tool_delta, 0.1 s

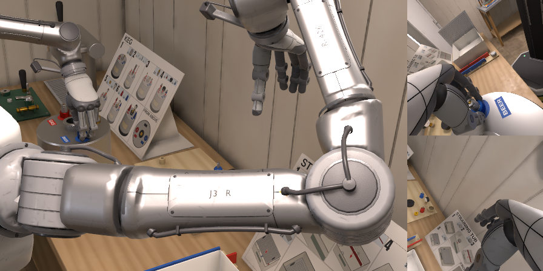R 131 442 969, 0 100 0, 58 0 82, 104, tips 9 -10 133, 25 112 135, 7 113 135, -11 113 131. L -293 758 1398, 0 100 0, -57 1 82, 17, tips 16 -34 133, 25 -68 135, 5 -66 135, -11 -46 60. Base. Camera 980, 1 48 88, 100 -3 0

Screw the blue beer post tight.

R500500500 L501500500499500485501t500500500i499499500m500500500r500500500 B500500500
